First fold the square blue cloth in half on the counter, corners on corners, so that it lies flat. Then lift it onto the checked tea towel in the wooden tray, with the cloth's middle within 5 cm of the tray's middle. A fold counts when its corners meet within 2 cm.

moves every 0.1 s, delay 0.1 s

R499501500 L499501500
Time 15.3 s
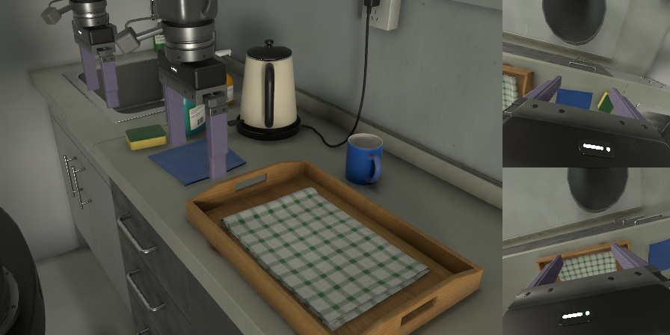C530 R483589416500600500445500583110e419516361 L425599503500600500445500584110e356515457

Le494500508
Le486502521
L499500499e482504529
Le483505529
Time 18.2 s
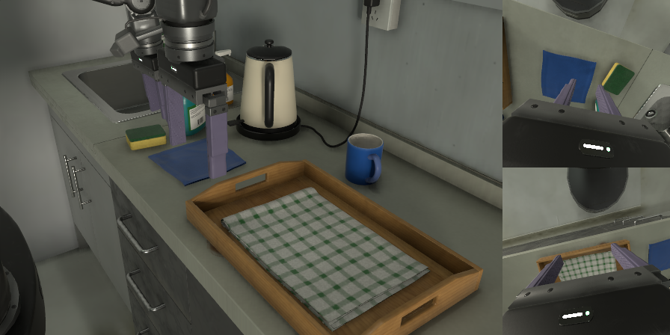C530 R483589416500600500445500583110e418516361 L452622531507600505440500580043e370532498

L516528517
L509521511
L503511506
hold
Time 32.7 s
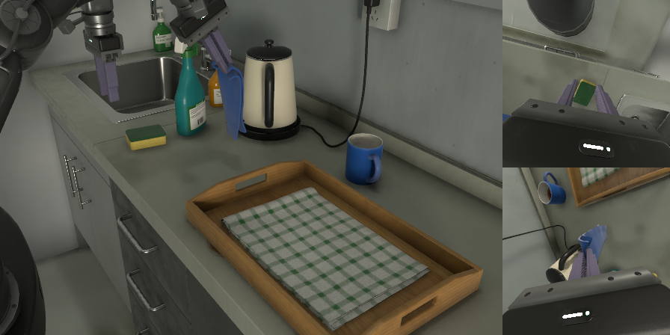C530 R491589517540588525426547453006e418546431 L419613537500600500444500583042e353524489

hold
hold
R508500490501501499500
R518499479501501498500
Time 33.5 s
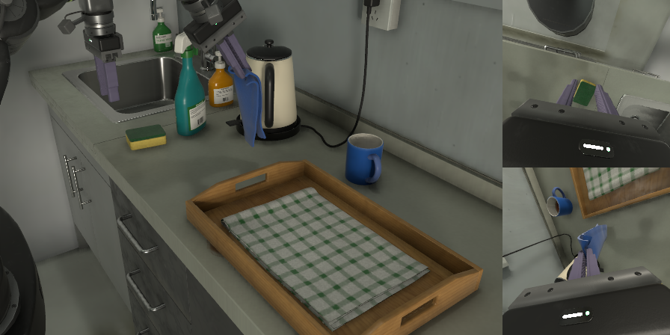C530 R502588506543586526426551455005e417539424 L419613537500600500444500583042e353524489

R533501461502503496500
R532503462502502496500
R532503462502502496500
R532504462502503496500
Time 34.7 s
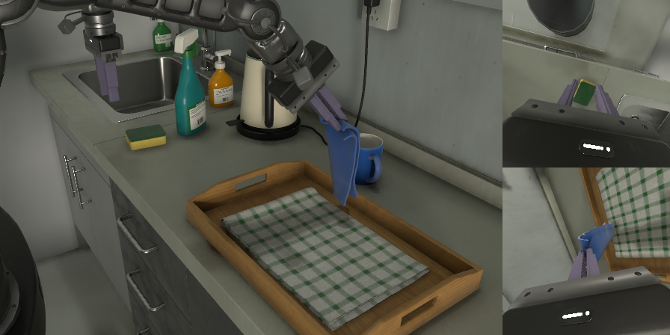C530 R545596457557577528431564466005e430527404 L419613537500600500444500583042e353524489

R504523484499500501500e505505506
R490527489498500504500e500503506
R478531489496501508500e498502504
R471534486495500511500e498501503
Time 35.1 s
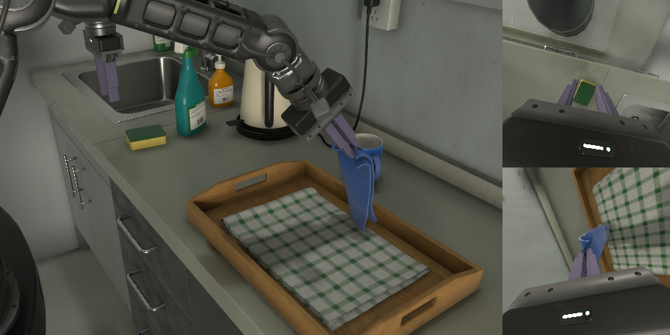C530 R547606449555579527429561466005e433528404 L419613537500600500444500583042e353524489

R469535484495500512500e499502504
R469535484494500513500e501502505
R469534486494500513500e503504506
R471533486494500513500e503506508
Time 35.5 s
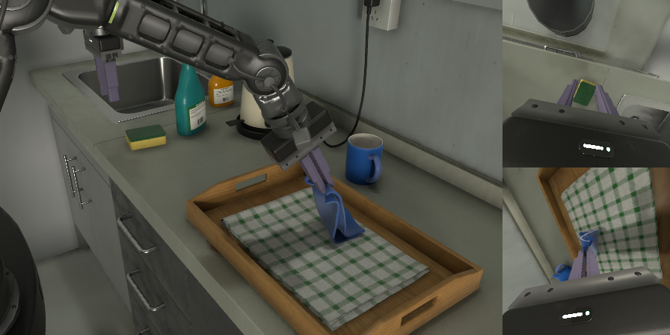C530 R533623443539590519419543461005e433529406 L419612537500600500444500583042e353524489

R473531486494500512500e502509513
R475527487494500512500e501512518
R477522488495500512500e500514520
R479518490495500511500e500514519
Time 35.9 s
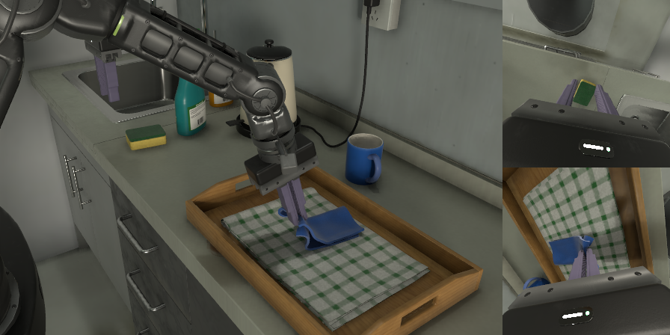C530 R523634438524596511413526458005e433532411 L419613537500600500444500583042e353524489

R484514492496500509500e500514518
R489509493497500507500e500513516
R494505496498500504500
hold
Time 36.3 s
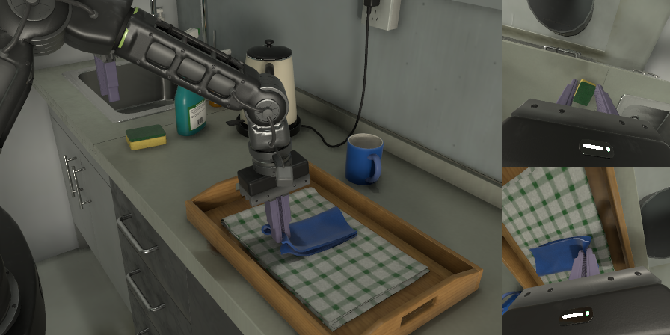C530 R516640434511599505410512457005e432538418 L419613537500600500444500583042e353524489

hold
R499500499
R499500499500500500540
hold
hold
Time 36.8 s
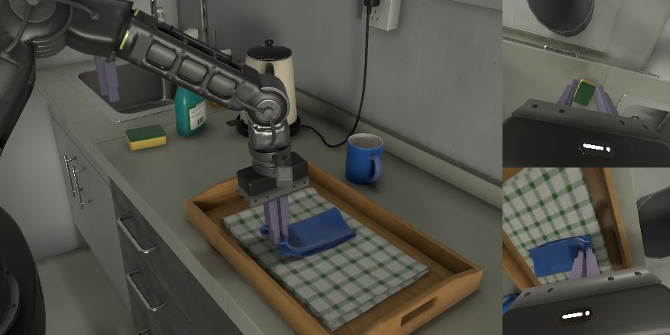C530 R515640434510599505410511457005e432538419 L419613537500600500444500583042e353524489

hold
hold
hold
hold
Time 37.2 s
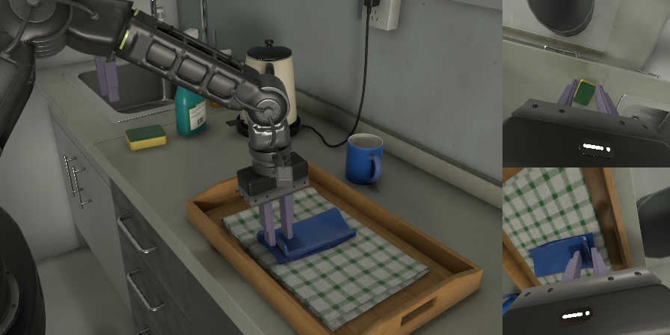C530 R515640434510599504410511457028e432538419 L419613537500600500444500583042e353524489

hold
R499499499
R494487496501500499500
R487474493501500497500
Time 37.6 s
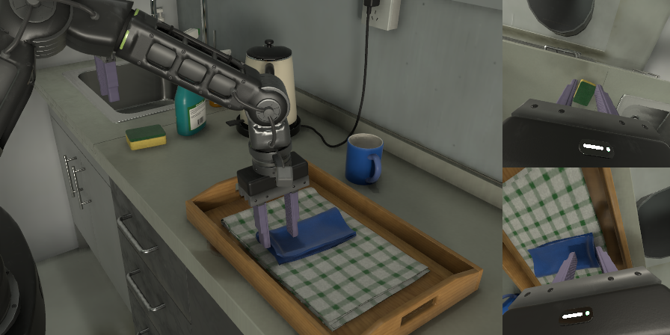C530 R515640434510599504410511457045e432538419 L419613537500600500444500583042e353524489

R481465490502500496500
R476460488502500496500
R474459487502500496500e458479478
R473462487502500496500e457484479
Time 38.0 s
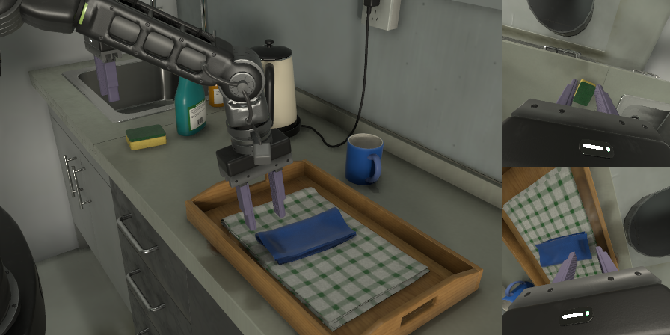C530 R506623430516598508411518457045e415526409 L419613537500600500444500583042e353524489

R475467487502500496500
R479473489501500497500
R488485493
hold
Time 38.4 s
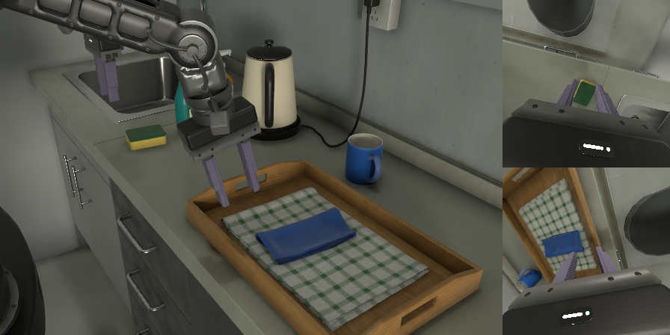C530 R497610425522597511413524458045e402522402 L419613537500600500444500583042e353524489

R500501499
R499501499500500500500
hold
hold
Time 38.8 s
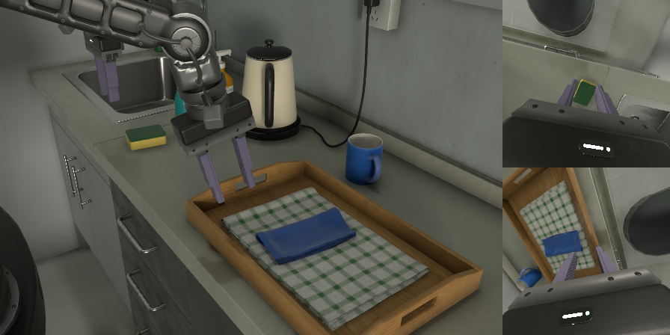C530 R496609425522597510413524458045e401522401 L419613537500600500444500583042e353524489

hold
hold
hold
hold
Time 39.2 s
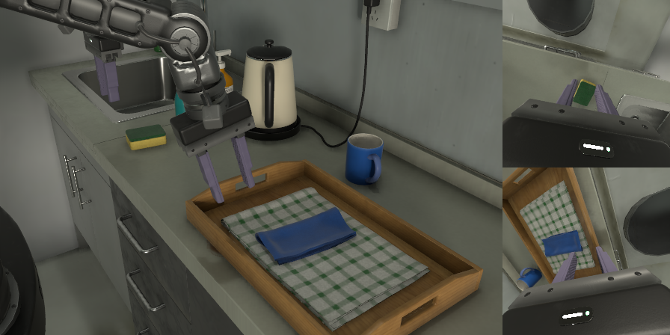C530 R496609425522597510412524458045e401522401 L419613537500600500444500583042e353524489

hold
hold
hold
hold
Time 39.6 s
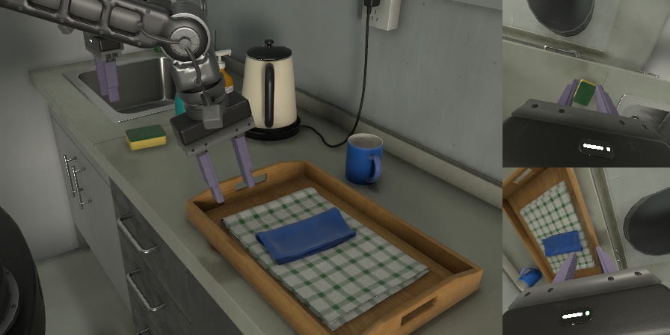C530 R496609425522597510413524458045e401522401 L419613537500600500444500583042e353524489

done
